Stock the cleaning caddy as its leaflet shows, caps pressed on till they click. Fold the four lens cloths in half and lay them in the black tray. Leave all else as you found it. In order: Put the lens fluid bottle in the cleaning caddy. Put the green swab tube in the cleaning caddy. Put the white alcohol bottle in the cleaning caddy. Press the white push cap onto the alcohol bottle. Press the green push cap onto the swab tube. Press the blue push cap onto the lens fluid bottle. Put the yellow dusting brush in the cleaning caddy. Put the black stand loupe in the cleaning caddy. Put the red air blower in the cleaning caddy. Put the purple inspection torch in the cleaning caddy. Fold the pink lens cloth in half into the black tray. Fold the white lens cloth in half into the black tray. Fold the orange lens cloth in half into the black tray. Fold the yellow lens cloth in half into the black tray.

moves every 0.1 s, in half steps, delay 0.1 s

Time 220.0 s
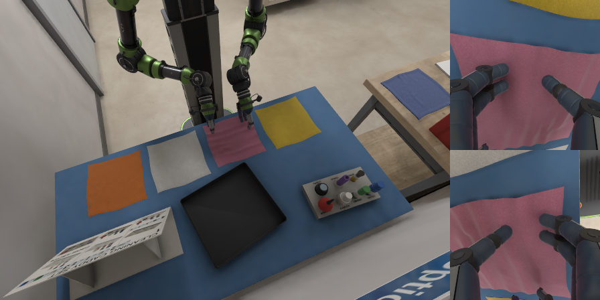C562 R478721399508598481480520596032t500476645i512525646m488525646e391665459 L521721406508598480537479410039t500529646i512473646m488473647e533667516

R508502475508498505500t500498501 L505498486510500505500t500499500i500502500m500502500
R508502475508496505500 L507502483512498505500
R506502474510496503500m500500499 L508504481514498505500
R508502475510498503500 L508506481514498505500
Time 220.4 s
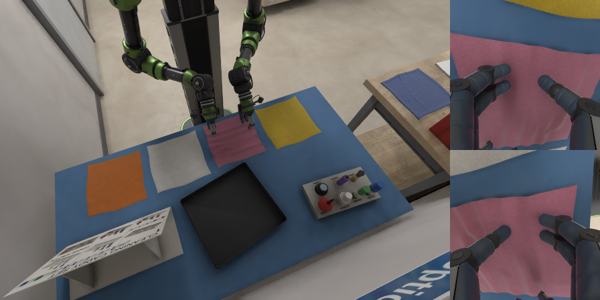C562 R480721394505599487478514597034t500474646i512525646m488525647e398668460 L522720403506599486538485409034t500526646i512475646m488475647e530669510

R508502475508498503500 L508504481512498505500
R508502475508498505500 L508504481512498505500
R506502476508498505500 L508504481512500505500
R508502477508496505500 L507504483512500505500
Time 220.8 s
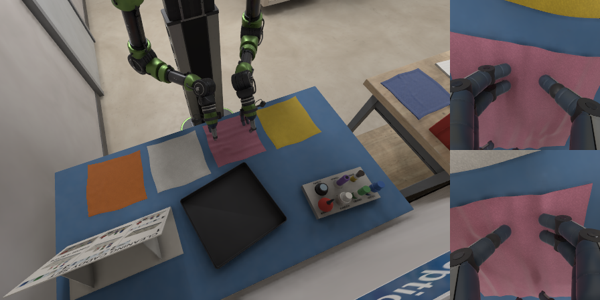C562 R481722390503600492476508597034t500474646i512525646m488525646e404669458 L523721400503600494540493408034t500526646i512475646m488475647e527670504

R506502474508496503500 L505506486510500505500
R508502475508496503500 L503506490508500503500
R506502476508498503500 L502506494506498502500
R508502479508498503500 L500506498
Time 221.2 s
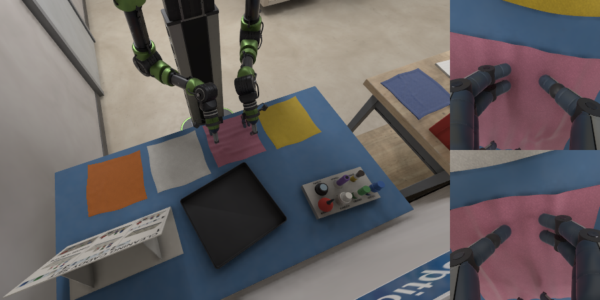C562 R482722385501600498474503597034t500474646i512525646m488525646e409670456 L524722397500600500540500408034t500526646i512475646m488475647e526671499

R505506484508498503500 L500506498
R503508490 L500506498
R500508496 L500508500
R500508498 L500508502
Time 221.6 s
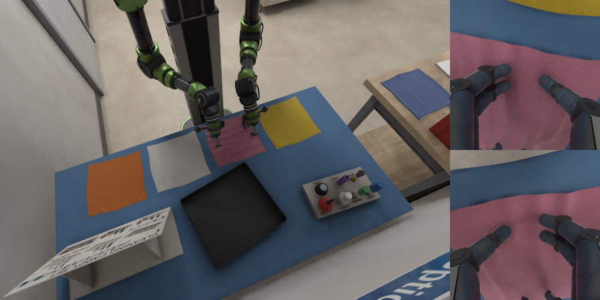C562 R483723383500600502473498596034t500474646i512525646m488525646e412671454 L524724397500600501540501409034t500526646i512475646m488475647e526671498

R500508500 L500508502
R500510500 L500508502
R500510502 L500508502
R500510502 L500508502
